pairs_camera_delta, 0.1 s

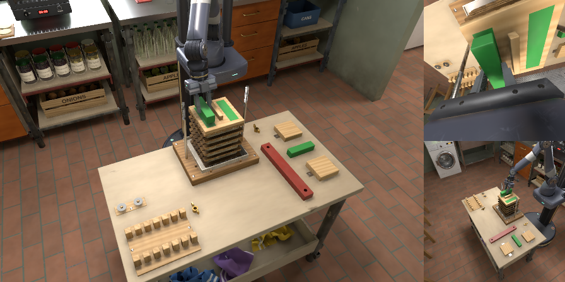R -30 -127 1224, 12 88 46, 91 -29 30, 33. Base. Camera 1055, 1 -71 -70

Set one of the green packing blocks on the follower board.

position x=+0 y=+2 z=+1 rotation rx=-0.1 ry=-0.3 rz=+0.0 grip=-33 | base forward=+0 left=+0 turn_left=+0.0
